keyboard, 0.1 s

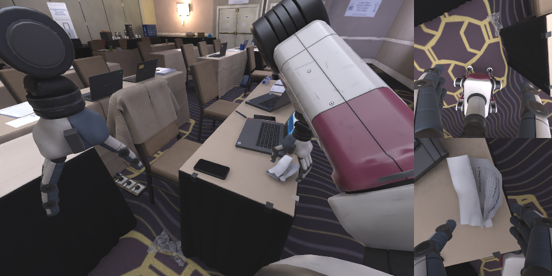R 313 459 486, -5 100 5, 68 7 -73, 95, tips 0 -57 145, 23 55 147, 0 55 147, -23 56 147. L -214 251 231, 0 100 0, 80 0 60, 126, tips 0 76 145, 23 -74 147, 0 -74 147, -23 -74 147. Camera 521, 0 55 83, 100 0 0

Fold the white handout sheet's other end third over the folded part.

R> d4 f5 s1 i1 e1 x4 thumb 0 4 0 ring 0 1 0
